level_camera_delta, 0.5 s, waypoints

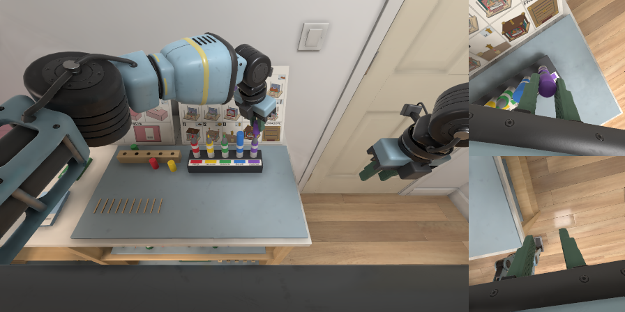R 332 380 258, 0 99 17, 100 0 0, 36. L 72 399 460, 18 97 18, 71 0 -71, 23. Base. Head 0 50. Camera 1396, 0 77 64, 100 0 0

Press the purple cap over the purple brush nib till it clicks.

R500500500500500500500 L499529500500500500477 B500500500
